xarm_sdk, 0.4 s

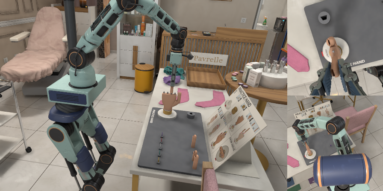R 498 196 236, -1 0 -100, 0 -100 0, 17. Base. Camera 497 -1003 693, -13 90 -42, 99 16 5
arm.set_servo_cartesian([497.5, 195.9, 236.0, -179.8, 0.3, 0.0])
arm.set_gripper_position(103)
base.move(0.0, 0.0, 0.0)

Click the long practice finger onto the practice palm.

arm.set_servo_cartesian([497.7, 195.6, 225.8, -179.8, 0.3, 0.0])
arm.set_gripper_position(3)
base.move(-0.2, 0.2, 0.0)
